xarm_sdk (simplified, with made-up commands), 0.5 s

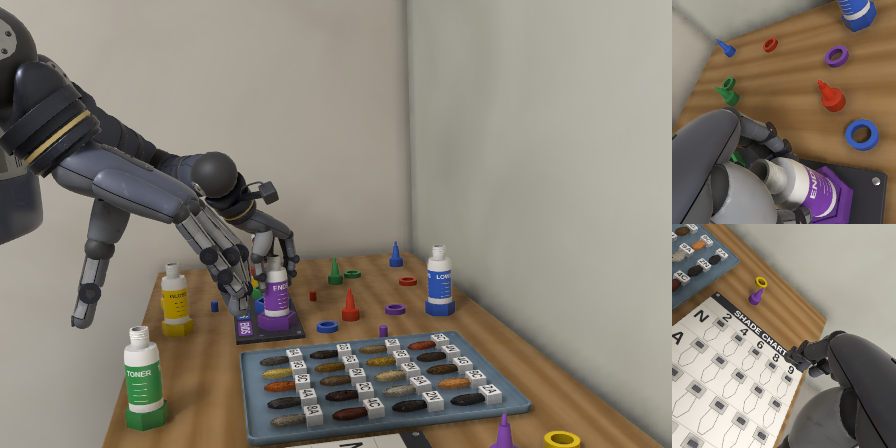R 406 -315 238, 0 0 -100, 96 30 0, 96, tips 15 -12 123, 21 106 124, 4 106 125, -13 107 122, -28 104 102. L 411 319 87, 0 0 -100, -61 -79 -1, 34, tips 16 -18 124, 24 -68 125, 7 -67 125, -10 -43 56, -22 -42 51. Base. Camera 573 -849 395, -5 98 -18, 100 4 -5
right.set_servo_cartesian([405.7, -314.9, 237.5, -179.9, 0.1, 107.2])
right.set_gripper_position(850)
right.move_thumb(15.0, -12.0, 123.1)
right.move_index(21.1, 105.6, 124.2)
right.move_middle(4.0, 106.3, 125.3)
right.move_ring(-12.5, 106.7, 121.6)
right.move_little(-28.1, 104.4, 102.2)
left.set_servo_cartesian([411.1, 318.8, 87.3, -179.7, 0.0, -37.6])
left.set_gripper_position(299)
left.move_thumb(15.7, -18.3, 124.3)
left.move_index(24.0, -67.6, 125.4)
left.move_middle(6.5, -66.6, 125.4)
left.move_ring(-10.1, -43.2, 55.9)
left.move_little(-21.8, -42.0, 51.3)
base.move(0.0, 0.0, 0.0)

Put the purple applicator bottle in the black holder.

right.set_servo_cartesian([405.8, -314.7, 237.5, -179.9, 0.1, 107.2])
left.set_servo_cartesian([410.9, 318.6, 93.2, -180.2, 0.2, -38.1])
left.set_gripper_position(412)
left.move_thumb(15.8, -12.0, 124.5)
left.move_index(24.2, -76.1, 125.6)
left.move_middle(6.5, -75.1, 125.6)
left.move_ring(-10.1, -42.2, 56.9)
left.move_little(-21.2, -41.2, 51.9)
